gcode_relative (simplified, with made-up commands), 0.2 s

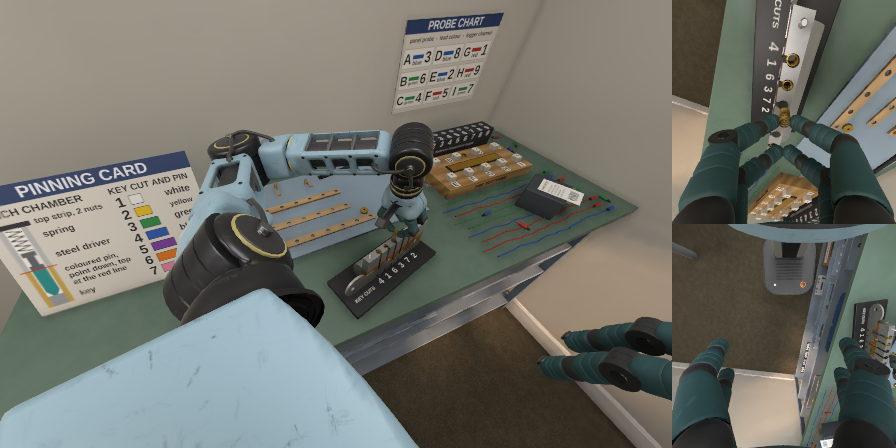R 282 -43 365, 0 0 -100, 0 100 0, 112, tips 19 -66 131, 19 66 131, -19 66 131, -19 -66 131. L 421 323 157, 22 8 -97, -32 95 1, 8, tips 18 13 130, 19 -12 130, -19 -8 129, -19 6 128. Base. Head 59 47. Camera 94 70 576, 35 58 -73, 86 -51 0

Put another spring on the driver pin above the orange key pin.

T2 G91 G1 X-0.1 Y0.2 Z-1.1 A0.0 B0.0 C0.0 S0.0
